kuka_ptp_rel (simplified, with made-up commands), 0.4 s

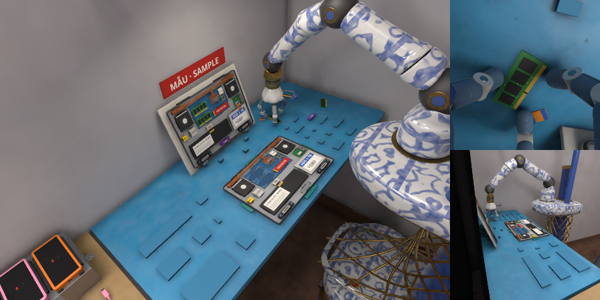R joints 3 58 -3 81 4 42 -80, 604 -42 19, 0 0 -100, 30 95 0, 49, tips 0 -32 147, 28 16 146, -28 16 146. Torso joints 578. Base. Camera 4 794 775, 56 -49 -67, -74 -67 -12

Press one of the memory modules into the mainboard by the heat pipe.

PTP_REL {A1 0.10, A2 0.70, A3 0.06, A4 -0.49, A5 -0.03, A6 -0.20, A7 -0.02}
GRIP(44.8)
SET_thumb({thumb_x 0.0, thumb_y 3.3, thumb_z 0.0})
SET_index({index_x -2.1, index_y -1.2, index_z 0.1})
SET_middle({middle_x 3.2, middle_y -1.0, middle_z 0.0})
